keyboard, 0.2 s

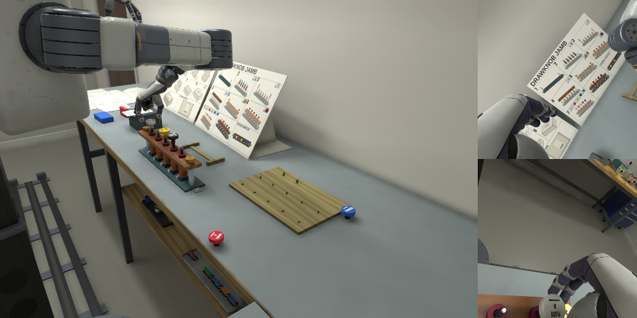R -308 373 1134, 0 100 0, -99 0 -13, 26, tips 15 26 124, 23 67 125, 5 67 125, -10 43 56, -22 42 51. L -433 76 1362, 0 100 0, -99 0 -13, 96, tips 15 12 123, 21 -106 124, 4 -106 125, -13 -107 122, -28 -104 102. Base. Camera 509, 0 42 91, 100 1 0

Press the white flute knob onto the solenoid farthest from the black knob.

R> f2 q1 x13 thumb -6 -43 21 index 3 22 9 middle -1 18 8
